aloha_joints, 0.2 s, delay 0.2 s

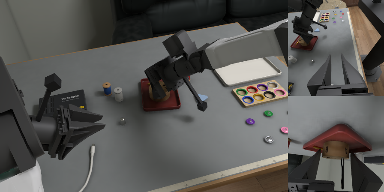R joints 24 62 64 8 90 1, 638 -41 792, 66 29 -69, -39 92 1, 75. L joints -10 41 84 75 34 65, 447 204 945, -4 -86 -52, -100 5 0, 26. Camera 20 235 1385, 71 -23 -67, -36 -93 -5
[-0.182, 0.721, 1.471, 1.314, 0.586, 1.141, 0.35, 0.421, 1.077, 1.108, 0.147, 1.578, 0.023, 1.00]

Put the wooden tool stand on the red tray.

[-0.182, 0.722, 1.471, 1.315, 0.586, 1.141, 0.35, 0.423, 0.776, 1.384, 0.144, 1.578, 0.023, 1.00]
